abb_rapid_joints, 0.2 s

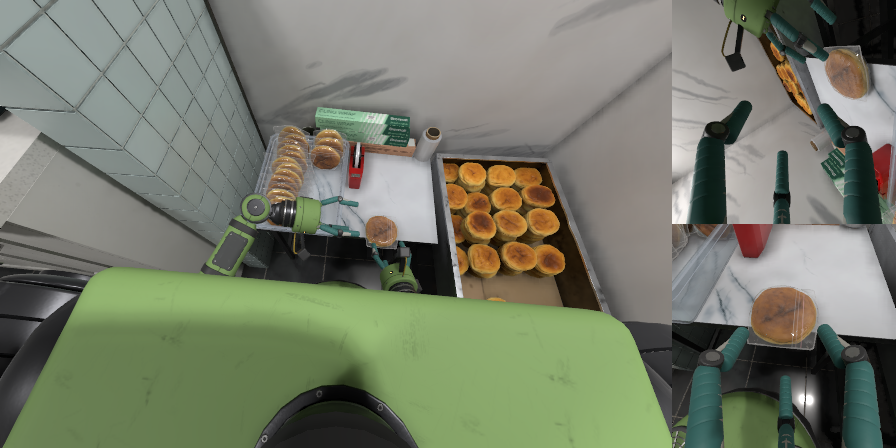R joints -34 27 -35 118 -56 -36 -140, 315 -128 44, 83 13 -54, 39 -82 42, 80. L joints -7 18 -17 113 81 -68 20, 342 -14 171, 8 -95 -31, -3 31 -95, 77. Torso joints 550. Camera 108 5 695, 39 4 -92, 9 -100 0
T_ROB_R: MoveAbsJ [-34.2,27.2,-35.1,117.6,-55.8,-36.2,-139.9], vmax, fine, tool0;
T_ROB_R: g_MoveTo 79.8;
T_ROB_L: MoveAbsJ [-6.9,18.4,-16.6,113.4,81.0,-68.3,20.0], vmax, fine, tool0;
T_ROB_L: g_MoveTo 77.0;
Set_torso [549.9];

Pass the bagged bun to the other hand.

T_ROB_R: MoveAbsJ [-30.7,26.5,-35.6,115.1,-53.5,-36.1,-140.9], vmax, fine, tool0;
T_ROB_L: MoveAbsJ [-6.8,18.4,-16.6,113.3,81.0,-68.3,20.0], vmax, fine, tool0;
